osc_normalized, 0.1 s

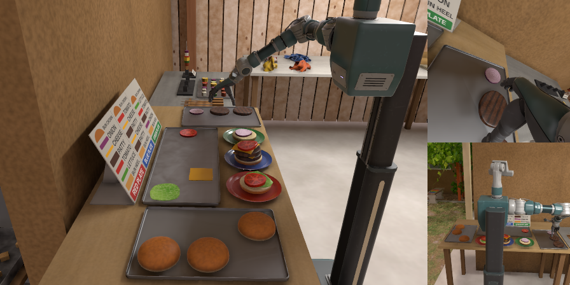R 459 -584 70, 0 0 -100, 91 -40 0, 96, tips 15 -20 119, 21 113 120, 4 114 121, -13 114 117, -28 111 97. Base. Camera 517 1080 639, -1 -90 -43, -100 0 2

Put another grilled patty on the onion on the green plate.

[0.017, -0.038, 0.006, -0.009, -0.009, 0.021, -1.00, 0.000, 0.000, 0.000, 0.000, 0.000, 0.000, 0.000, 0.000, 0.000, 0.000, 0.000, 0.000, 0.000, 0.000, 0.000, 0.000, 0.000, 0.000]
